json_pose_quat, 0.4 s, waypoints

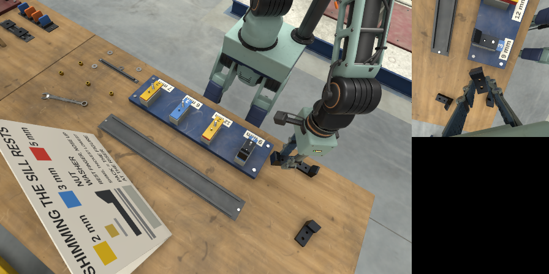R 399 293 119, 1 1 -100, -86 -51 -1, 29. Base. Camera 752 194 689, -43 -20 -88, -55 83 8
{"arm": {"position": [0.399, 0.293, 0.119], "rotation": [0.007, -0.868, 0.497, 0.001], "gripper": 0.029}, "base": [0.000, 0.000, 0.000]}

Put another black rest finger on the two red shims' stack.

{"arm": {"position": [0.404, 0.184, 0.139], "rotation": [0.002, -0.961, 0.276, -0.001], "gripper": 0.021}}
